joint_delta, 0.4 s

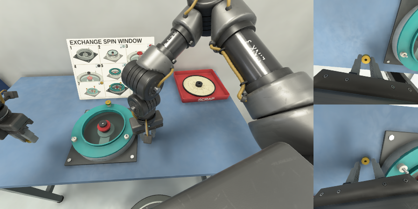R joints 113 9 -120 128 -56 3 26, 384 -100 38, 0 0 -100, 4 100 0, 34. L joints 118 39 -121 111 -71 16 133, 498 296 104, 0 0 -100, -44 -90 0, 24. Torso joints 654. Base. Camera 123 -30 528, 62 -26 -74, -39 -92 0

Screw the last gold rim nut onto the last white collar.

R480498490492500480492500 L500500500500500500500476
